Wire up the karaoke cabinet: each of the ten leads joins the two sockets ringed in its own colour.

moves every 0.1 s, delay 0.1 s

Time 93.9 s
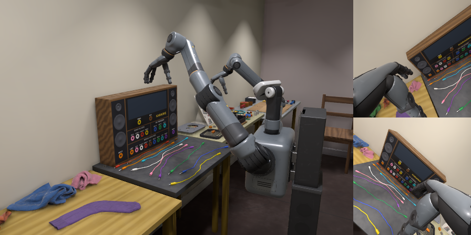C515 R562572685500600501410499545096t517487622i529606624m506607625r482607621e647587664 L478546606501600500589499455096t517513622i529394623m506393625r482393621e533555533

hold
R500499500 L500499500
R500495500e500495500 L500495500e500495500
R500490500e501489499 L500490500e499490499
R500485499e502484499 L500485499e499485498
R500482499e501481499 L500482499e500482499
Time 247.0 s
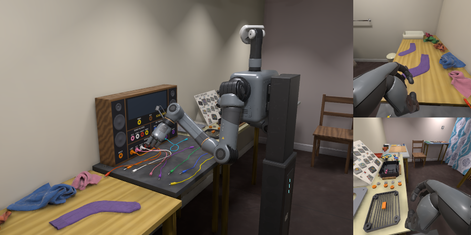C515 R581626753463584539584513552011t518527608i526565609m506544575r487540567e645625674 L465626585450584521519486597010t518472607i526436609m506456575r487460567e556624552

B500500583
L500499500500500500500 B500500583
B500500583
B500500583
B500500583
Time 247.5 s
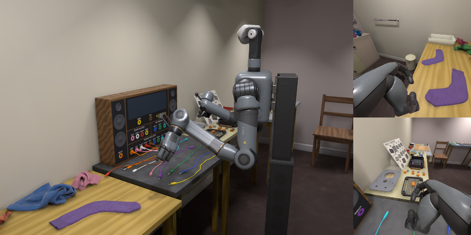C515 R537626737452584526564513576011t518527608i526565609m506544575r487540567e622625682 L480626540446584504487487598010t518472607i526436609m506456575r487460567e575624538

B500500581
B500500579
B500500576
B500500572
B500500568
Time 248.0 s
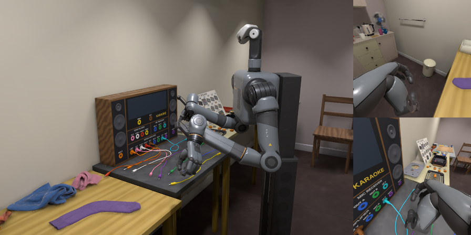C515 R503626709447584510538513591011t518527608i526565609m506544575r487540567e600625682 L507626504447584488458487590010t518472607i526436609m506456575r487460567e599624531

B500500564
B500500559
B500500554
R501499501 B500500549
L500500501 B500500543
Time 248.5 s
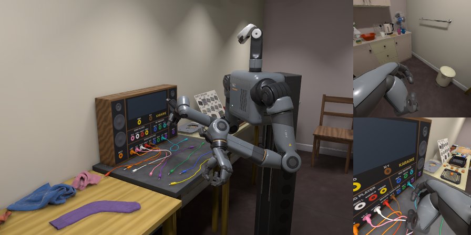C515 R483626681446584498516513598011t518527608i526565609m506544575r487540567e583625677 L534626483451584476438487578010t518472607i526436609m506456575r487460567e618624530

B500500536
B500500529
R500501501 L499500500 B500500523
B500500517
R501500501 L499500501 B500500511
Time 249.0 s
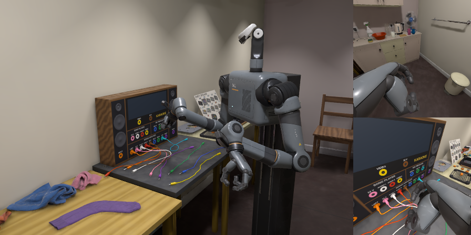C515 R475626667446584491505513599011t518527608i526565609m506544575r487540567e574625673 L548626476454584470430487570010t518472607i526436609m506456575r487460567e628624532

hold
hold
hold
hold
hold
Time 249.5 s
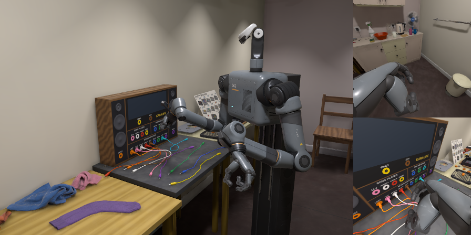C515 R474626664447584490503513599011t518527608i526565609m506544575r487540567e573625672 L551626475455584469429487569010t518472607i526436609m506456575r487460567e629624532

hold
R500503495500496500500
R501507489500492499500
R501511482500488499500
R501514477500485499500
R501515476502483500500
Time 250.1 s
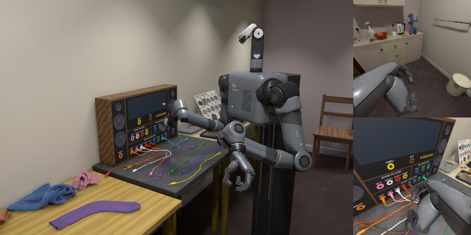C515 R475629659449584485492513599011t518527608i526565609m506544575r487540567e576625674 L551626475455584469429487569010t518472607i526436609m506456575r487460567e629624532

R501515475504482501500e509495515
R501515476507483502500e506494516
R500515477508485504500e505494515
R501514477509485506500
R501514477509485506500
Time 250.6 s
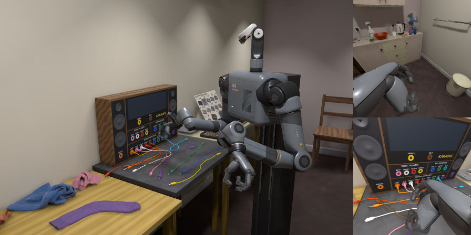C515 R475637647453585478464504593011t518527608i526565609m506544575r487540567e580622681 L551626475455584469429487569010t518472607i526436609m506456575r487460567e629624532

R501514477507484505500
R500515476505483504500
R500516476503483502500
R500516476501483500500e493494512
R500516477499483496500e490495512
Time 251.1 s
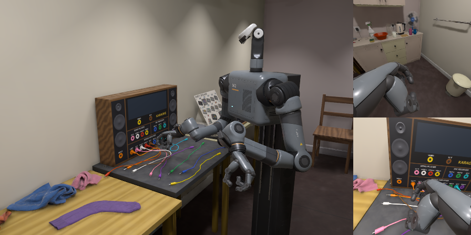C515 R476645634452584475438487578011t518527608i526565609m506544575r487540567e580620687 L551626475455584469429487569010t518472607i526436609m506456575r487460567e629624532

R500516478497483493500e489496509
R500516480497484491500e488496507
R500517481497484490500e485496507
R500518482497485490500e482496507
R500520484498485490500
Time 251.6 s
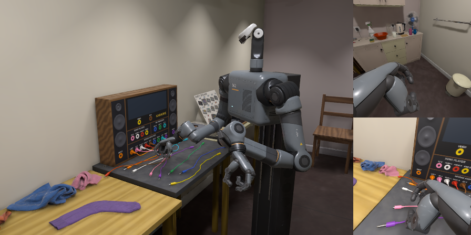C515 R477656620475588459414499552011t518527608i526565609m506544575r487540567e573617691 L551626475455584469429487569010t518472607i526436609m506456575r487460567e629624532

R500523487499484492500
R499525490500485494500
R500523495501491497500
R501519498
R500512500
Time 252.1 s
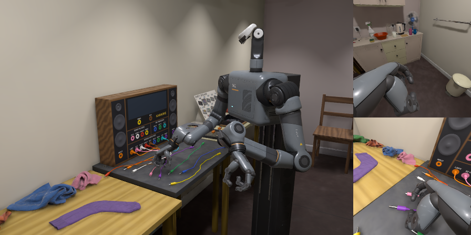C515 R477668613498589455405512528011t518527608i526565609m506544575r487540567e564615693 L551626475455584469429487569010t518472607i526436609m506456575r487460567e629624532

R500506500
R500503500
R500502500
hold
hold
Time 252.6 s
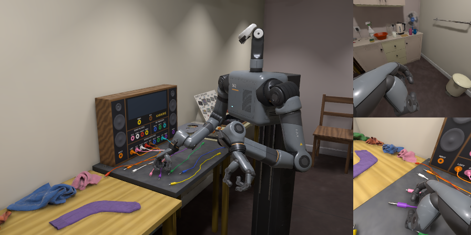C515 R477672613497589455405512528011t518527608i526565609m506544575r487540567e565616692 L551626475455584469429487569010t518472607i526436609m506456575r487460567e629624532

hold
R498502496
R495505491
R494508490500501500500
R496511491
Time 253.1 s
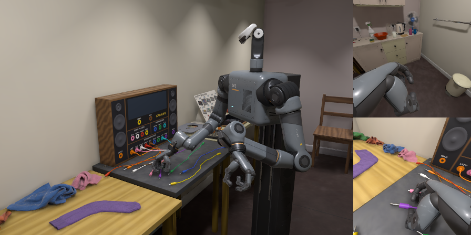C515 R476674611497589455405512529011t518527608i526565609m506544575r487540567e564617690 L551626475455584469429487569010t518472607i526436609m506456575r487460567e629624532

R498511494
R499511498
R500507500
hold
Rt499501500
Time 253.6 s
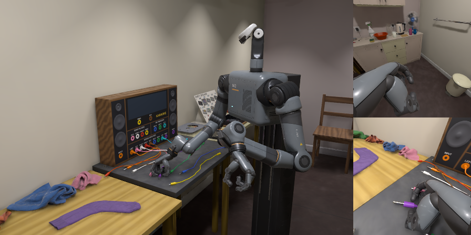C515 R475678608497589455405511529010t518527608i526565608m506544575r487540567e563619686 L551626475455584469429487569010t518472607i526436609m506456575r487460567e629624532

Rt500502500i500498501
Rt500504500i500496501
Rt500504500i500495500
Ri500495500
Ri499495500
Rt499502500i499495500
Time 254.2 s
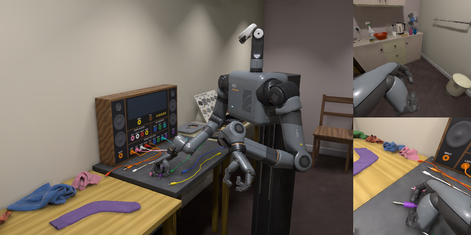C515 R475678608497589455405511529004t518532608i525559609m506544575r487540567e563619686 L551626475455584469429487569010t518472607i526436609m506456575r487460567e629624532

Rt499500500i500501500
Rt500501499i500498499r500500499
Rt500504498i500495497m500500497r500500497
Rt500506498i499493497
Rm500500497r500500497
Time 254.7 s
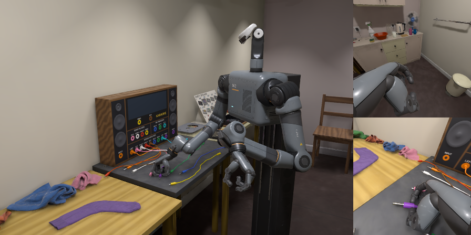C515 R475679608497589455405511529002t518532607i525556608m506544573r487541565e563619686 L551626475455584469429487569010t518472607i526436609m506456575r487460567e629624532

Rm500500497r500500497
Rm500500497r500500497
Ri500494497m500500497r500500497
Rm500500497r500500497
R500500501t501507498i500493497m500500497
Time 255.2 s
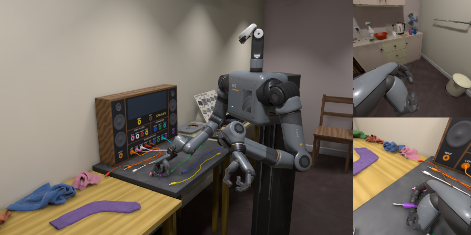C515 R475678608497589455405511529001t517533607i525556608m506544569r487541561e563619686 L551626475455584469429487569010t518472607i526436609m506456575r487460567e629624532

R501496501t501511496i499490495m500500497r500501497e498497504
R502489501500501500500t501510496i499491495m500500497
R503477501499505500500t501506498i499494497
R506469502500509499500i500495498m500501498r500501499
R509462505500512499500i499494497
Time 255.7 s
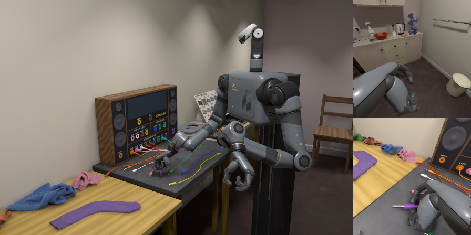C515 R476671609495589455407512534000t516533607i525555609m506544564r487542557e564619688 L550626475455584469429487569010t518472607i526436609m506456575r487460567e629624532

R512459509500515500500t502507497i499493496r500501499e513503499
R516462516501517501500t502509497i499492496e517502500
R520467523501518501500t503510496i499491495e523500501
R523475530501518501500t503511495i499490494e528498504
R525482534501518501500t503512494i499489493e532495506
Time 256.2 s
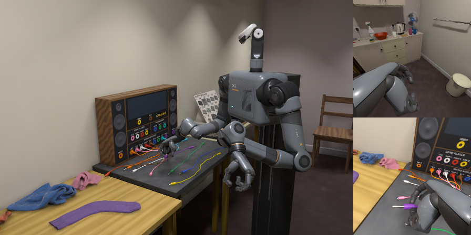C515 R484652618481589459421511560000t516533607i525555609m506545563r486543556e573620688 L551626475455584469429487569010t518472607i526436609m506456575r487460567e629624532

R526488537501518501500t503512495e535492507
R527493538502519502500e536490507
R527497539502519502500e536488507
R526498540502518502500
R525498540503518501500
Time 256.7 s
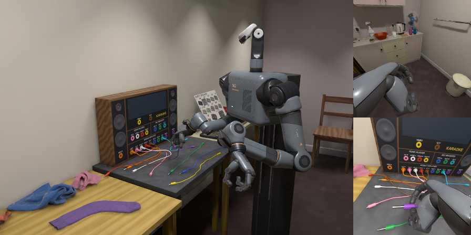C515 R496647637467589469443508582000t515534607i525555609m506545563r486543556e592615692 L551626475455584469429487569010t518472607i526436609m506456575r487460567e629624532

R523498540502518501500
R520500542502518501500e528484502
R517500543502518500500e524485502
R514501544501518500500e521488498
R511502545500518500500t504510495i499490494e518491495
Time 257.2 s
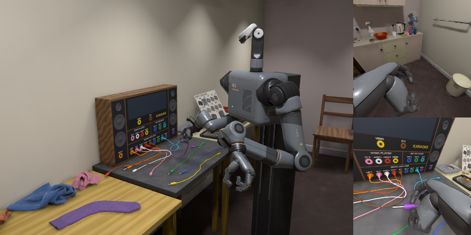C515 R508646663457589486477504597000t515534607i525555609m506545563r486543556e609606693 L551626475455584469429487569010t518472607i526436609m506456575r487460567e629624532

R508503546500518499500t504509496i500491495e513495494
R505503545499518499500t504510495i499490494e507500493
R502504546499518499500t504511495i499489494e503504492
R500505546498518500500e499506492
R499505545497518500500e495508493
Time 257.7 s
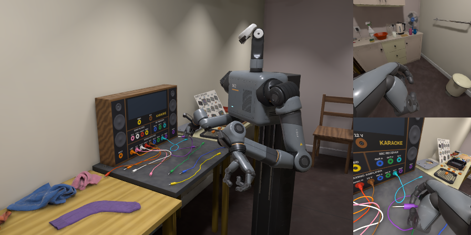C515 R511648689455589499511507599000t516534607i525555609m506545563r486543556e616604690 L551626475455584469429487569010t518472607i526436609m506456575r487460567e629624532

R499505545497518500500i499489493e491510494
R499505546497518500500e488511496
R498506545497517500500e485512498
R496508544497518500500e480513499
R493510543496518501500e475513501
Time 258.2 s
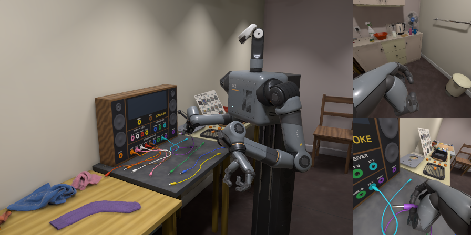C515 R510651715456589508544514589000t516533607i525555609m506545563r486543556e611609688 L551626475455584469429487569010t518472607i526436609m506456575r487460567e629624532

R489513542497518501500e470513502
R485517538497518501500e465514503
R480522531498517501500e461513503
R476525526499516501500
R475524520499514501500
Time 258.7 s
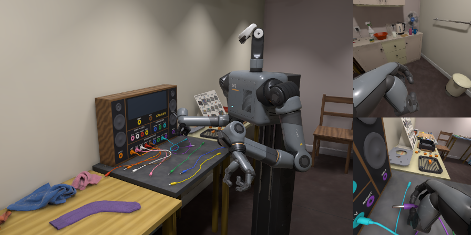C515 R502661735458589516570520568000t516533607i525555609m506545563r486543556e593616688 L551626475455584469429487569010t518472607i526436609m506456575r487460567e629624532

R477521516499511501500
R482514511
R488507508
R493502505501500500500t503510496i499491495
R496500502t503506497i500494496
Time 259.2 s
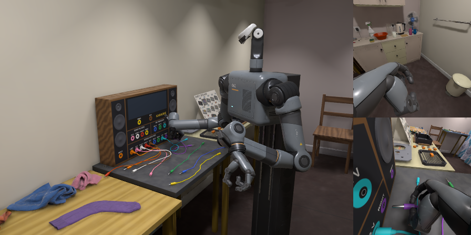C515 R492669743460589521578522558000t516533607i525555609m506545563r486543556e576619688 L551626475455584469429487569010t518472607i526436609m506456575r487460567e629624532

R498500501t503505498i500495497
hold
hold
hold
hold
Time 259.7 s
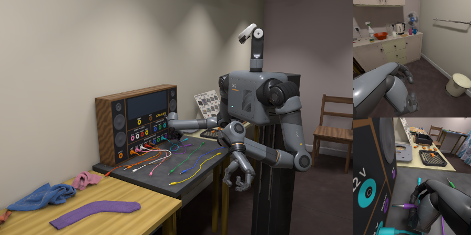C515 R491669743460589521578522558001t516533608i525555609m506545563r486543556e575619689 L551626475455584469429487569010t518472607i526436609m506456575r487460567e629624532

hold
hold
hold
R500500500
hold
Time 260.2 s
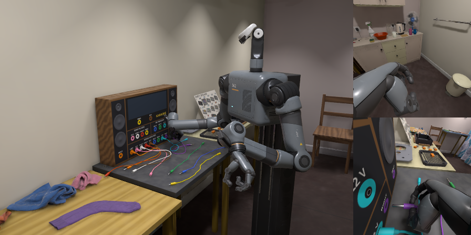C515 R491669743460589521578522558001t516533608i525555609m506545563r486543556e575619689 L551626475455584469429487569010t518472607i526436609m506456575r487460567e629624532

hold
hold
hold
hold
hold
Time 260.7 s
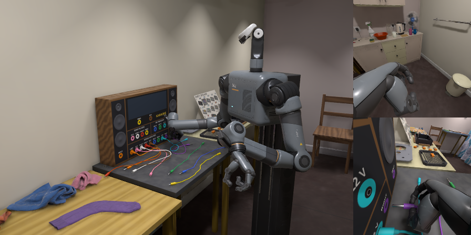C515 R491669743460589521578522558001t516533608i525555609m506545563r486543556e575619689 L551626475455584469429487569010t518472607i526436609m506456575r487460567e629624532

hold
hold
hold
hold
hold
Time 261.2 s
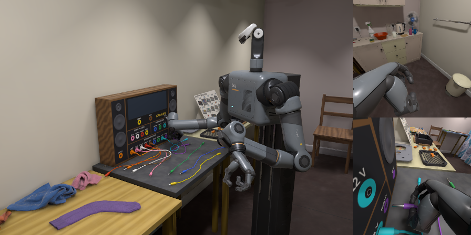C515 R491669743460589521578522558001t516533608i525555609m506545563r486543556e575619689 L551626475455584469429487569010t518472607i526436609m506456575r487460567e629624532

hold
hold
R498501501501501502500
R496501503501501503500
R495501503501501503500
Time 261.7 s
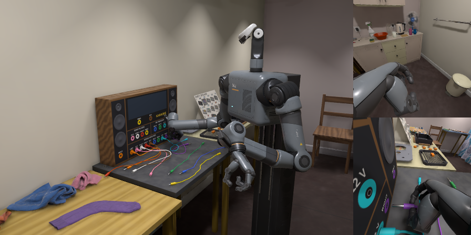C515 R490669744459588522579522558001t516533608i525555609m506545563r486543556e575619689 L551626475455584469429487569010t518472607i526436609m506456575r487460567e629624532

R495501503502501502500
R496501503
R496500503
R497500502
R497499502
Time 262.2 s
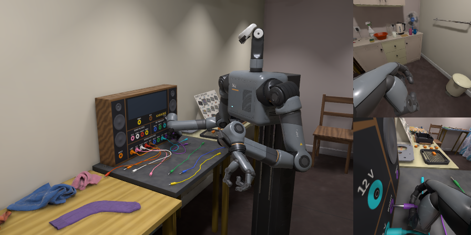C515 R488670745457587524579523557001t516533608i525555609m506545563r486543556e573619689 L551626475455584469429487569010t518472607i526436609m506456575r487460567e629624532

R498498502
R498497501
R499496501t501506497
R499496501
R499497501
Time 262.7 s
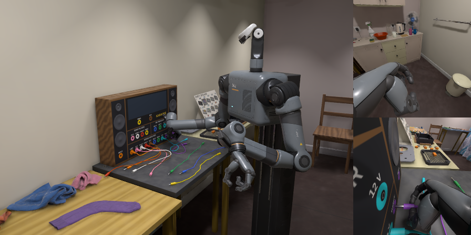C515 R487669746457587524579523557001t516533608i525555609m506545563r486543556e572619689 L551626475455584469429487569010t518472607i526436609m506456575r487460567e629624532

Re500498504
hold
hold
hold
hold
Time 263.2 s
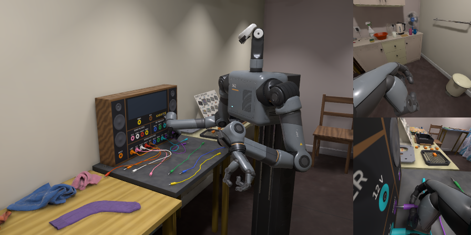C515 R486668746457587524579523557001t516533607i525555609m506545563r486543556e572618690 L551626475455584469429487569010t518472607i526436609m506456575r487460567e629624532

hold
hold
hold
hold
hold
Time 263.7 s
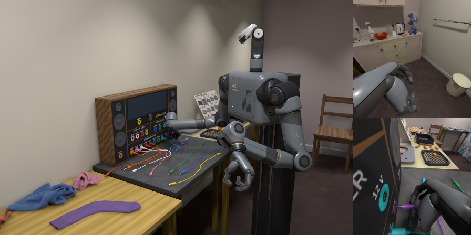C515 R486668746457587524579523557001t516533607i525555609m506545563r486543556e572618690 L551626475455584469429487569010t518472607i526436609m506456575r487460567e629624532

hold
R497500502502502505500
R493500503505505509500t502509497i499492496
R492500504507505510500t503511495i499490494
R490500504506504509500t504513494i499487492e497505491
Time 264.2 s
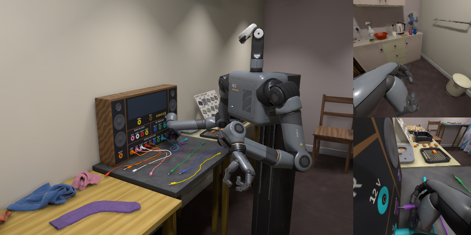C515 R485668747451582530579528555000t514534607i525555609m506545563r486543556e572619689 L551626475455584469429487569010t518472607i526436609m506456575r487460567e629624532

R489500505504503505500t505515493i499485491e492504491
R489500506502501502500t506517492i499483489e489502494
R489500506t507519491i499481487e489500498
R488500506t508520489i499480485 L499500501
R488500506t508521489i498478484
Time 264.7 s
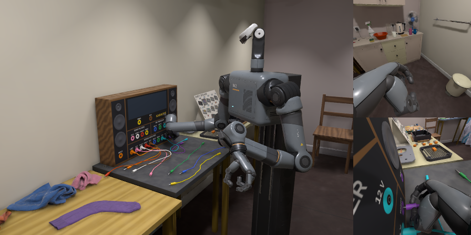C515 R482668749447577536579530553000t512536606i525555609m506545563r486543556e569620685 L551627474455584470429487569010t518472607i526436609m506456575r487460567e629624532

R491501504
hold
hold
R493501502
hold
